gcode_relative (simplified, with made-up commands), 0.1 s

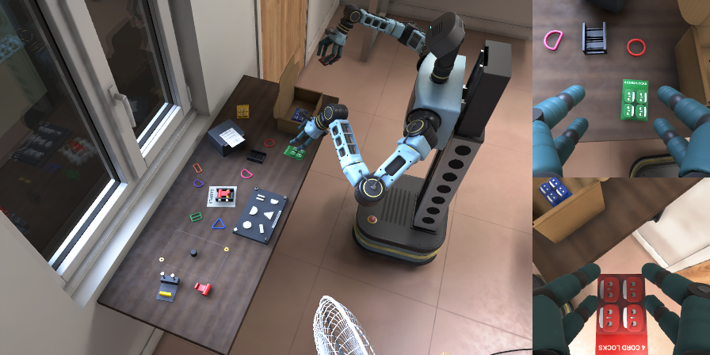R 526 -284 135, 38 42 -82, 74 -67 0, 38, tips 19 -27 131, 19 27 131, -19 31 131, -19 -31 132. L 499 236 140, 57 -6 -82, -11 -99 0, 68, tips 19 42 131, 19 -42 131, -19 -43 131, -19 42 131. Base. Camera 218 1401 1439, 21 -57 -79, -95 -32 -2

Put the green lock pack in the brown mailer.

T1 G91 G1 X0.2 Y0.5 Z0.1 A-0.2 B0.0 C0.0 S37.9
T2 G91 G1 X0.2 Y0.5 Z-0.3 A0.0 B0.0 C0.0 S68.0
M100 (base) -5.9 10.4 -1.2
